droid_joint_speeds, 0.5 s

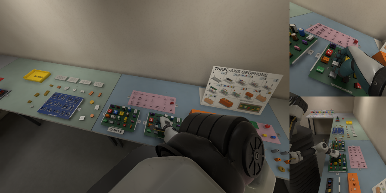R joints -47 11 121 -30 -43 88, 220 -315 38, 30 16 -94, 58 -81 5, 15, tips 16 29 124, 27 60 125, 9 59 123, -10 44 56, -22 42 52. Torso joints 445. Base. Head -41 52. Camera 44 -53 737, 47 -41 -78, -66 -75 0

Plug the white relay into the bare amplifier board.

[-0.01, -0.02, 0.16, 0.06, -0.18, -0.16, 0.82, 0.000, 0.000, 0.000, -0.004, 0.006, 0.000, -0.005, -0.001, 0.002, 0.000, -0.004, 0.012, -0.001, -0.002, 0.005, 0.000, 0.000, 0.000, 0.000, 0.00, 0.00]
